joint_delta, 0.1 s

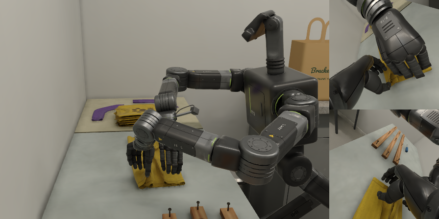R joints 101 6 -94 84 104 -50 -19, 448 161 55, 0 1 -100, -5 100 1, 37, tips 15 21 124, 21 72 126, 4 73 125, -13 73 122, -27 75 109. L joints 89 47 -74 85 108 -70 -46, 549 180 63, 0 -1 -100, -18 98 -1, 37, tips 15 -20 124, 21 -73 126, 4 -73 125, -13 -73 122, -28 -75 109. Torso joints 188. Base. Camera 607 1147 587, -12 -94 -31, -99 12 1

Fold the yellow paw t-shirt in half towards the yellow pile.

R492489500489498502487499t500499499i500499499m500499500r500500500l500500500 L496486499473525478432499t500500500i500500500m500500500r500499500l500500500 B500500500
